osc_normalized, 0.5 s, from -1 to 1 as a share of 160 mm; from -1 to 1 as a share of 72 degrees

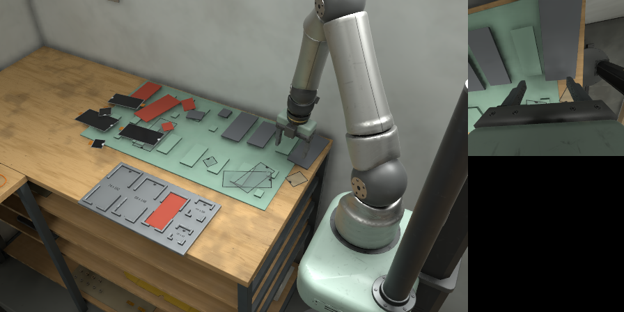R 337 -251 55, 8 1 -100, -99 8 -8, 83. Base. Camera -19 728 990, 36 -63 -69, -87 -49 -1

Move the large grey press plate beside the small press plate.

[-0.242, -0.404, 0.000, 0.000, -0.014, -0.011, -0.51, 0.000, 0.000, 0.000]
